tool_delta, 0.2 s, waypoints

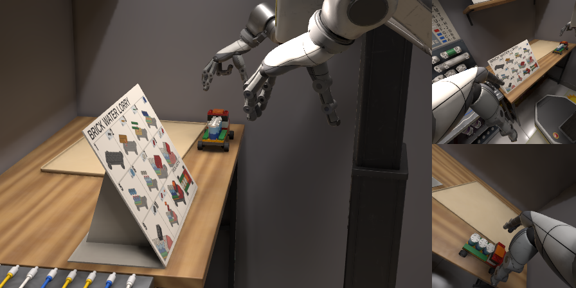R 40 394 1847, 0 100 0, -99 0 12, 104, tips 9 -10 133, 26 112 135, 6 113 136, -11 43 71. L 128 233 929, 15 94 30, 90 0 -44, 104, tips 9 10 133, 25 -112 135, 6 -113 135, -11 -113 131. Base. Camera 578, 1 30 95, 100 -2 0

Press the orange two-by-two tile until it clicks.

done
